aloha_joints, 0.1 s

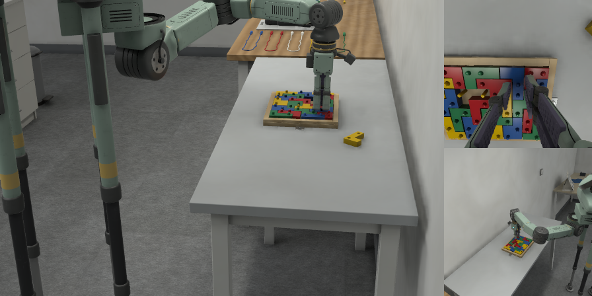R joints -47 102 86 104 77 92 -35, 714 -51 54, -1 1 -100, -39 -92 -1, 24. Torso joints 570. Base. Camera 44 -1704 662, 21 90 -39, 97 -23 -2
[-0.812, 1.781, 1.500, 1.807, 1.350, 1.603, -0.606, 0.20, 0.570, 0.000, 0.000, 0.000]

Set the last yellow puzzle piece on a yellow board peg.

[-0.813, 1.781, 1.500, 1.807, 1.350, 1.603, -0.605, 0.30, 0.570, 0.000, 0.000, 0.000]
